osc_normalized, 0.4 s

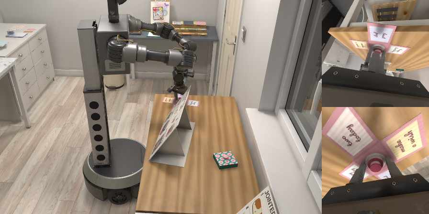R 469 -24 759, 13 14 -98, -72 69 0, 58. L 501 71 824, -32 -59 -74, 88 -48 0, 0. Camera 149 -1856 1855, 8 84 -53, 100 -10 0

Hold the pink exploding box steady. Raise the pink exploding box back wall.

[-0.017, -0.018, 0.125, 0.000, 0.000, 0.000, -0.05, 0.000, 0.000, 0.000, 0.000, 0.000, 0.000, 0.98]
